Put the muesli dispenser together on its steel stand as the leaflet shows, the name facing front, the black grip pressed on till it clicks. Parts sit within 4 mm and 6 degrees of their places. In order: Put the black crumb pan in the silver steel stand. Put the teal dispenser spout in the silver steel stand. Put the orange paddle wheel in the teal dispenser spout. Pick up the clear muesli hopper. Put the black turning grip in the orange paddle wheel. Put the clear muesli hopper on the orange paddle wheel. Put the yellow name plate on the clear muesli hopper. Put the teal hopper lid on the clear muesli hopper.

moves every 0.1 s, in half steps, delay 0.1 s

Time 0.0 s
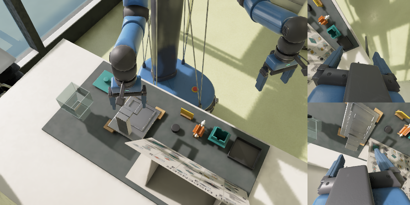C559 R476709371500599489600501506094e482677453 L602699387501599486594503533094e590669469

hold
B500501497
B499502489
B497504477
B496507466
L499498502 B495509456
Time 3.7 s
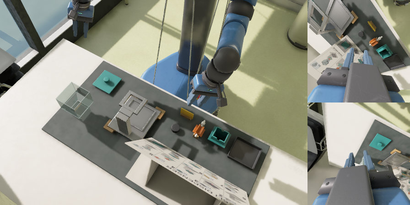C559 R422710457478595478597524505028e489679523 L536710373468595493594532509024e579673451

R521502492504436530500 L561530474515448525500
R521500492504438530500 L561530472513448525500
R519500493505438532500 L561530472515446525500
R519500493505438534500 L561530472516446527500
R521500492508440535500 L560528470516446527500
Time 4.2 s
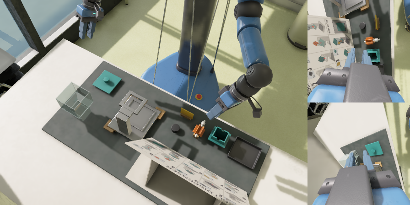C559 R428710455469588465566547559028e498678533 L552719365451586486567547558024e587675453

R521500492508440537500 L562528470516444529500
R521500492509442539500 L564530469516442529500
R523500492509444539500 L564530469516442529500
R523500492510444541500 L564528467516442529500
R521498492510444543500 L564528469517442531500
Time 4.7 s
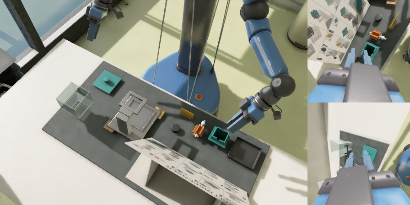C559 R433710452462579452504553584028e505676542 L570727357440574469512546588024e593675453

R520498490511446545500 L564530469517440531500
R520500490511448545500 L566530469517440531500
R521500492511450547500 L566530469517440531500
R523498492512452549500 L568530468516438533500
R521500494511458545500 L564526469513442532500
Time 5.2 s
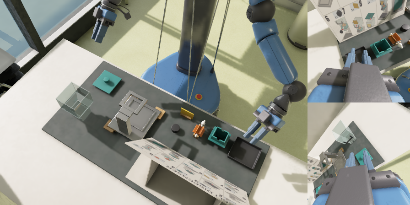C559 R439710450458567439443532575028e509673551 L588736348444563447450525583024e599674452

R517500495510462541500 L557524475512450528500
R513498494507470533500 L543520482510460520500
R510500497505480524500 L530514487506472513500
R506500498503490512500 L515506494504486507500
hold
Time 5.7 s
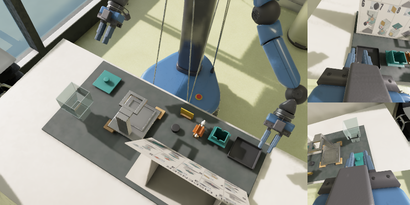C559 R444709448457558431416501553028e511671557 L602742341456557431416501555024e602672449

L500500500
hold
R498502501 L500500500
R498510501e500510500 L500510500e499512502
R500526500e501526502 L500526500e499528502
R500538500e501538502 L500538500e499540502
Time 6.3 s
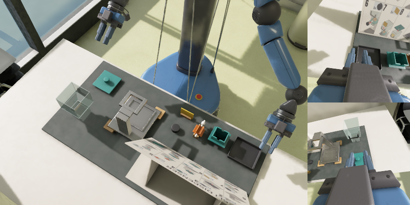C559 R444710448457558430415500553028e510672557 L603743341457558431415500553024e602673448

R500540500e501542502 L499540498e499542502
R500532500e501536502 L500532500e499536502
R500516500e501520502 L500516500e499520502
hold
hold
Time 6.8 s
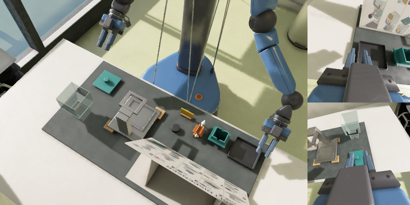C559 R444719448457558430415500553028e510681557 L603752341457558431415500553024e602682449

hold
hold
L496508495
L493516490498498501500
L489520484
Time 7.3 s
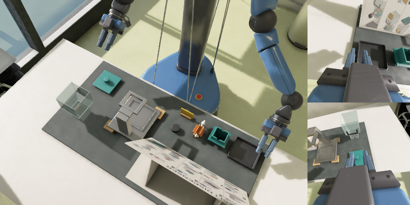C559 R444719448457558430415500553028e510681557 L602753341457558431415500553024e602682448

L489520484
L491518484
L492516488
hold
L499500498
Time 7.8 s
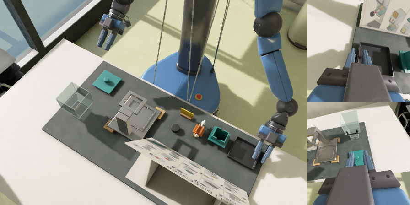C559 R444719448457558430415500553028e510681557 L600758337457557430415500552024e604678439

hold
L500500500500500500476
hold
hold
hold
hold
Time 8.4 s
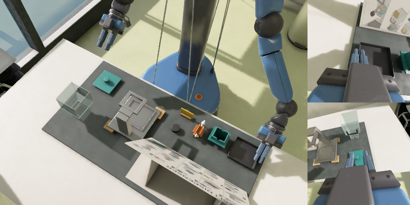C559 R444719448457558430415500553028e510681557 L599758336457557430415500552003e604677438

hold
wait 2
L500482500
L498464501
L495456504
R501500502 L491450505
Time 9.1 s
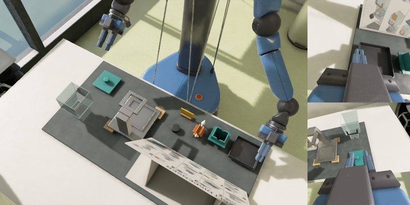C559 R444719448457558431415500553028e510681557 L599754336457557430415500552002e602679442

L485440506
L478428510
L470414513
L466402514
L465396516
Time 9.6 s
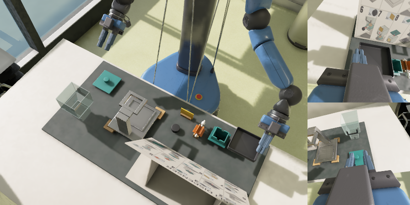C559 R444719448457558431415500553028e510681557 L594736339457557430415500552002e597685455

L461398517
L448410523
L432428530
L417464536
L406496543
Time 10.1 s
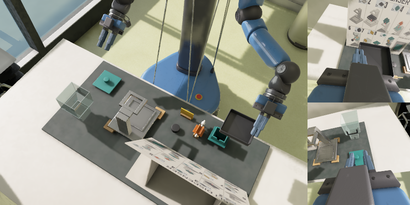C559 R444719448457558431415500553028e510681557 L581711345458557430415501552002e592687464

L404522544
L408538543
L412544542
L412546542
L410546542
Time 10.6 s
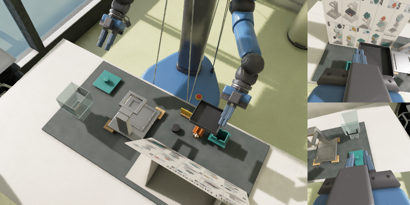C559 R444719448457558431415500553028e510681557 L556717357457557430415501552002e589689477

L410544542
L411546544
L410544542
L410544542
L410544542
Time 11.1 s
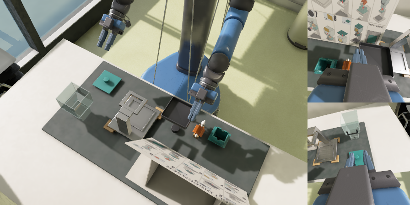C559 R444719448457558431415500553028e510681557 L531730369458557430415501552002e590689482

L410544542
L410544542
L414542541
L419540536
L427536521
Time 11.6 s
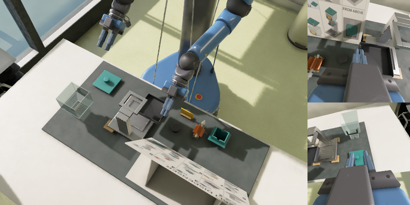C559 R444719448457558431415500553028e510681557 L506743380457557430415501552002e585689477

L439530505
L456522485
L472514475
L487504483
L498500494
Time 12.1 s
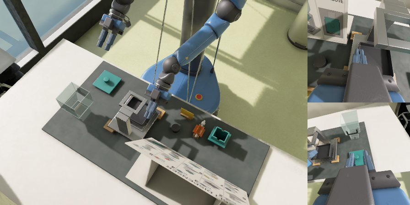C559 R444719448457558431415500553028e510681557 L491750380457557430415500552002e573687468

hold
hold
L501506502501502502500
L501514502
L500514500
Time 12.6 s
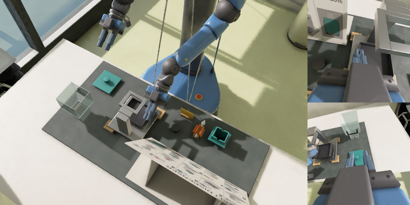C559 R444719448457558430415500553028e510681557 L490751379456557430415500553002e573686467

L500510500498500501512
hold
L500500500500500500500
hold
hold
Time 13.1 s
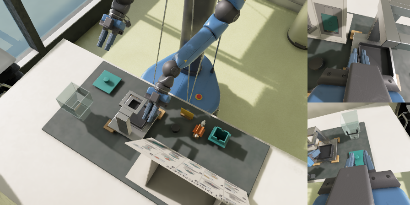C559 R444719448457558430415500553028e510681557 L490753379456556430415500553014e572686467

hold
L508490512
L517480522
L525472528
L530470527500500500540
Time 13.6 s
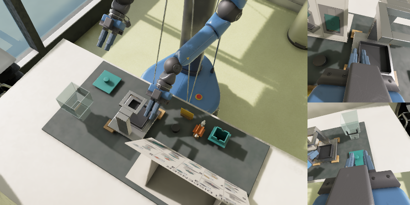C559 R444719448457558430415500553028e510681557 L493751382456557430415500553014e575687469

L541478513500500500540
L553486495500500500540
L570488484500500500540
L586486480502500499540
L594486480
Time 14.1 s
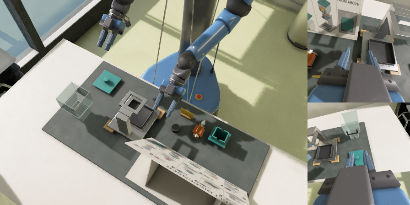C559 R444719448457558430415500553028e511681557 L508745383456557431415500553060e586689478

L596484479
L598484478499500498500
L598486478501498498500
L598488478
L597486477501500498500
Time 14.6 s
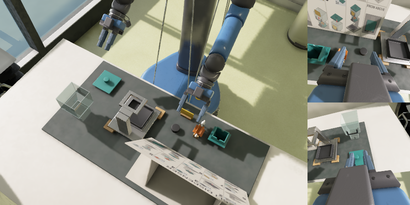C559 R444719448457558430415500553028e511681557 L535741377457558431415499553078e593689488

L598486478
L596484479
L592486480
L581490479501500498500
L562508476
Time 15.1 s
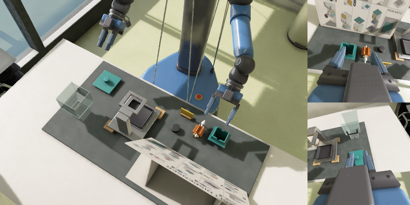C559 R444719448457558430415500553028e510681557 L561737371457559432415500553078e590689490

L538528473
L514536477
L499532484
L496518493
L498504499
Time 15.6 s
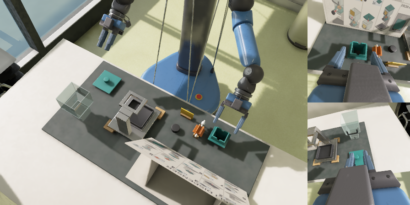C559 R444719448457558431415500553028e510681557 L568744365457560432415500553078e589689483

hold
hold
L493512491
L489524482500498500500
L488526479
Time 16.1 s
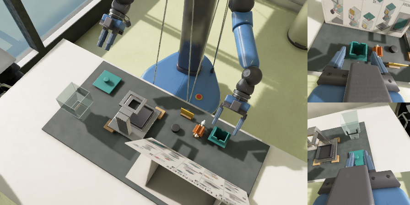C559 R444719448457558430415500553028e510681557 L567746364458560432415500553078e589689482

L489524482
L493514490
hold
hold
L501500502500500500460
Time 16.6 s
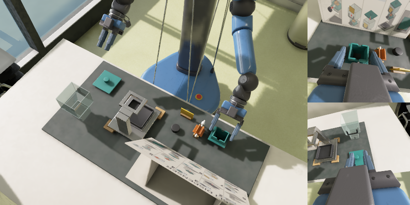C559 R444719448457558430415500553028e510681557 L565750361458560432415500553078e589689477

L500500500500500500460
L500500500500500500460
hold
L500500500500500500460
L500500500500500500490
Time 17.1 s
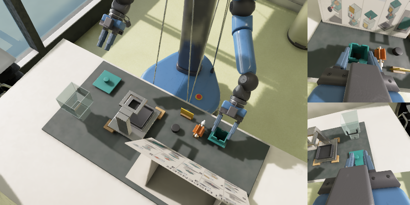C559 R444719448457558430415500553028e510681557 L565750361458560432415500553056e589689477

L500500500500500500490
L500500500500500500490
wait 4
L500482500
L498466501
L490460503
L479462506
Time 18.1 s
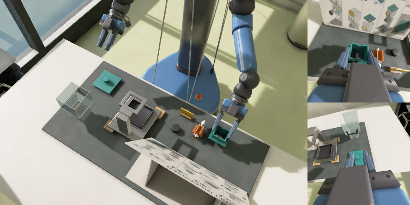C559 R444719448457558431415500553028e510681557 L565746361458560432415500552055e589689478

L462462511
L444464516
L429458520
L419452523
L414450527
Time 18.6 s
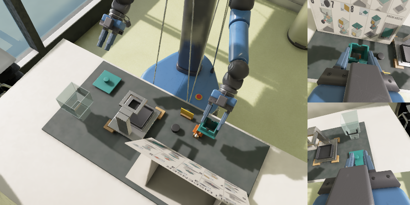C559 R444719448457558431415500553028e510681557 L550735365458560432415501552055e590689483

L414450527
L413448525
L413448525
L411448525
L414450527
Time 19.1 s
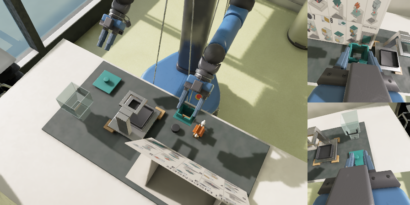C559 R444719448457558431415500553028e510681557 L526721373458560432415501552055e590689483

L414450527
L413450525
L411454525
L410458526
L410468528
